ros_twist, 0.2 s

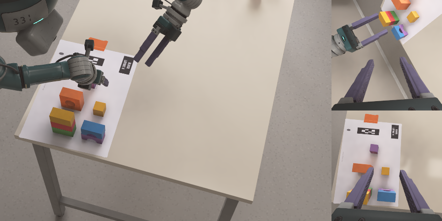R 242 136 984, -33 32 -89, 69 73 0, 58. L 294 274 1068, 21 -76 -62, -6 62 -78, 58. Camera 1145 -219 2384, -43 30 -85, 49 87 6

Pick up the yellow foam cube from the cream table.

right_twist: {linear: {x: 0.001, y: 0.001, z: -0.087}, angular: {x: 0.00, y: 0.00, z: 0.00}}
right_gripper: {position: 0.058}
left_twist: {linear: {x: 0.000, y: 0.000, z: -0.082}, angular: {x: 0.00, y: 0.00, z: 0.00}}
left_gripper: {position: 0.058}
